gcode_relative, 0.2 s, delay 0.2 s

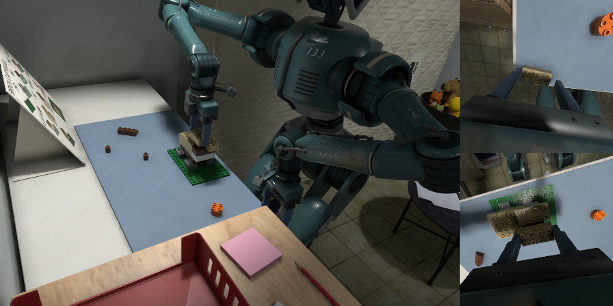R 365 -76 136, -1 0 -100, 1 100 0, 62. L 297 217 53, 0 0 -100, -10 -99 0, 75. Base. Camera 795 682 659, -49 -68 -55, -85 52 11

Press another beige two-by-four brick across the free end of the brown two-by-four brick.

T1 G91 G1 X-0.2 Y0.5 Z-3.0 A0.0 B0.0 C0.0 S52.8
T2 G91 G1 X0.0 Y0.0 Z-4.0
